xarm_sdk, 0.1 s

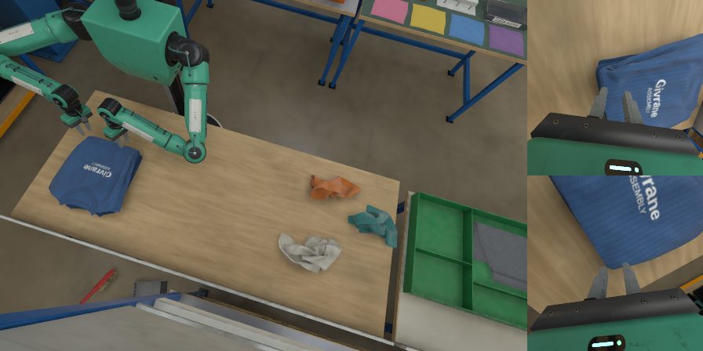R 427 -197 963, 21 -2 -98, 94 -26 21, 27. L 426 -3 963, 22 -2 -98, 94 -26 21, 27. Base. Camera 844 722 2123, -38 -4 -93, -30 95 8
right.set_servo_cartesian([426.7, -197.0, 962.7, 168.1, -1.9, 74.9])
right.set_gripper_position(207)
left.set_servo_cartesian([425.5, -2.6, 962.8, 167.7, -2.2, 75.1])
left.set_gripper_position(212)
base.move(0.0, 0.0, 0.0)

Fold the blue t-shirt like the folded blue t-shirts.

right.set_servo_cartesian([441.3, -196.8, 977.8, 171.6, -2.0, 68.3])
left.set_servo_cartesian([440.2, 3.3, 979.1, 171.1, -2.3, 68.5])
base.move(0.1, -0.2, 0.0)
